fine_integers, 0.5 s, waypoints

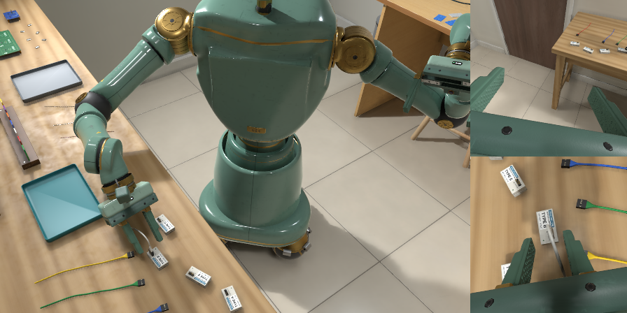R 680 -163 34, 40 49 -78, 77 -64 0, 38. L 430 393 285, 85 -33 -42, -43 -88 -18, 110. Camera 1157 110 809, -70 -12 -70, -18 98 1
68011,-16310,3441,-24572,-11601,-8733,3802,43048,39325,28472,24704,-7265,16361,11000

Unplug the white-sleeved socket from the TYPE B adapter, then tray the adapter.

68331,-15789,1820,-24556,-11610,-8841,3502,43008,39294,28505,24697,-7271,16375,11000
